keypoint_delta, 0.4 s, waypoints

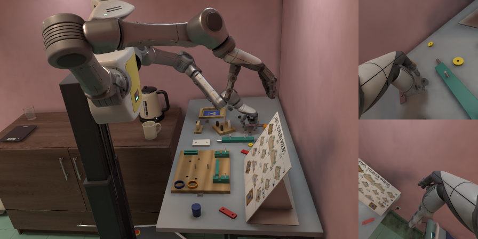R 161 366 845, 0 100 0, 100 0 -3, 104, tips 9 -10 133, 25 112 135, 7 113 135, -11 113 131. L 304 883 1547, 0 100 0, -99 0 16, 17, tips 15 -27 134, 17 -74 135, 6 -47 80, -11 -43 71. Base. Camera 922, -5 45 89, 99 11 0

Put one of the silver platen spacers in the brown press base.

R500500500 L499522496496500502505500500t500501501i499499500m501500500r500500501 B500500500
